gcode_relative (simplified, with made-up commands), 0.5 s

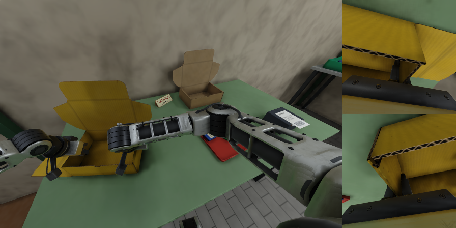R 428 60 819, 47 -7 -88, 16 99 0, 13. L 460 301 798, 40 -7 -92, 17 99 0, 2. Base. Head -12 41. Camera 118 -19 1254, 74 -15 -66, -21 -98 0

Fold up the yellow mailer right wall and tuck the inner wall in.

T1 G91 G1 X-0.8 Y0.9 Z-4.3 A0.2 B-0.5 C0.4 S8.1
T2 G91 G1 X2.1 Y0.5 Z5.5 A0.0 B0.0 C0.0 S0.0
M100 (base) 0.1 -0.2 0.0
